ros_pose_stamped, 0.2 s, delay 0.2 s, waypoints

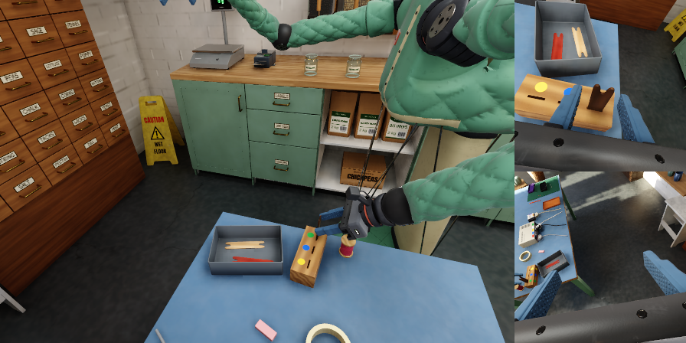R 879 88 613, 21 78 -58, 96 -26 0, 110. L 375 522 110, 79 -17 -59, -21 -98 0, 48. Camera 428 1043 662, 18 -79 -59, -98 -19 -5
right_pose: {position: {x: 0.8791, y: 0.0883, z: 0.6127}, orientation: {x: -0.708, y: -0.540, z: -0.362, w: 0.278}}
right_gripper: {position: 0.1100}
left_pose: {position: {x: 0.3749, y: 0.5225, z: 0.1096}, orientation: {x: 0.885, y: -0.095, z: 0.452, w: 0.048}}
left_gripper: {position: 0.0484}

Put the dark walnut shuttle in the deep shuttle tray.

right_pose: {position: {x: 0.8786, y: 0.0885, z: 0.6124}, orientation: {x: -0.707, y: -0.540, z: -0.362, w: 0.278}}
left_pose: {position: {x: 0.3790, y: 0.5210, z: 0.1066}, orientation: {x: 0.885, y: -0.095, z: 0.453, w: 0.047}}
